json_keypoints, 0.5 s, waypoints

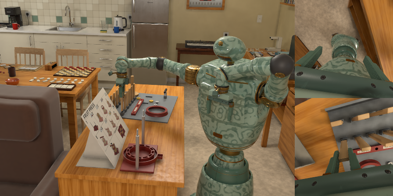R 322 -634 149, 1 0 -100, -84 -55 -1, 23. L 287 72 227, 0 0 -100, 0 -100 0, 110. Base. Camera 1534 828 832, -66 -67 -35, -72 70 2
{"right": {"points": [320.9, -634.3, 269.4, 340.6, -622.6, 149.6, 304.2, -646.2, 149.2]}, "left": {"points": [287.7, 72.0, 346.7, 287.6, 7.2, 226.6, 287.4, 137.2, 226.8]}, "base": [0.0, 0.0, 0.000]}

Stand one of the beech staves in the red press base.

{"right": {"points": [361.0, -562.6, 318.9, 368.8, -556.3, 198.9, 354.5, -570.4, 199.0]}, "left": {"points": [287.7, 72.4, 346.4, 287.7, 7.4, 226.4, 287.5, 137.4, 226.5]}}
